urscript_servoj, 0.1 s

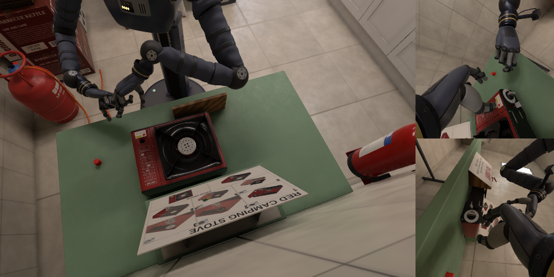R joints 7 36 -32 111 97 -36 -128, 470 -42 92, 76 50 -41, -44 86 24, 28, tips 15 25 124, 23 69 126, 6 68 125, -10 40 66, -22 39 60. L joints 46 40 -54 135 35 -77 7, 454 66 192, 41 10 -91, -47 88 -12, 60, tips 15 -9 124, 24 -84 125, 6 -85 125, -10 -40 66, -21 -39 60. Torso joints 715. Base. Camera 806 435 902, -37 -8 -92, -23 97 1
servoj([0.1301, 0.6261, -0.5560, 1.9305, 1.7004, -0.6261, -2.2314]) # right
rq_move(180) # right
set_thumb([0.015, 0.025, 0.124]) # right
set_index([0.023, 0.069, 0.126]) # right
set_middle([0.006, 0.068, 0.125]) # right
set_ring([-0.010, 0.040, 0.066]) # right
set_little([-0.022, 0.039, 0.060]) # right
servoj([0.7976, 0.6919, -0.9488, 2.3550, 0.6195, -1.3396, 0.1280]) # left
rq_move(95) # left
set_thumb([0.015, -0.009, 0.124]) # left
set_index([0.024, -0.084, 0.125]) # left
set_middle([0.006, -0.085, 0.125]) # left
set_ring([-0.010, -0.040, 0.066]) # left
set_little([-0.021, -0.039, 0.060]) # left
set_torso([0.715])
set_base([0.000, 0.000, 0.0000])

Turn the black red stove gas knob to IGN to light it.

servoj([0.1092, 0.5659, -0.6681, 1.9519, 1.5185, -0.5238, -2.2968]) # right
set_thumb([0.015, 0.026, 0.124]) # right
set_middle([0.006, 0.069, 0.125]) # right
set_little([-0.021, 0.039, 0.060]) # right
servoj([0.9603, 0.6664, -0.8750, 2.3644, 0.8475, -1.5188, 0.1310]) # left
set_index([0.023, -0.084, 0.125]) # left
